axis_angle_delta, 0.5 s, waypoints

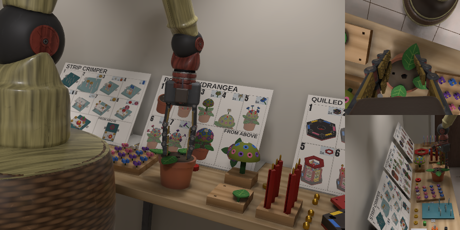R 454 27 121, -4 -4 -100, -67 74 0, 49. Base. Camera -255 -707 412, 67 72 -19, 74 -66 8

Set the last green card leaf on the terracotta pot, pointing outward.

position: 2.1 -4.3 0.0; rotation: 0.03 0.02 1.00 39.6
base: 0.0 0.0 0.0
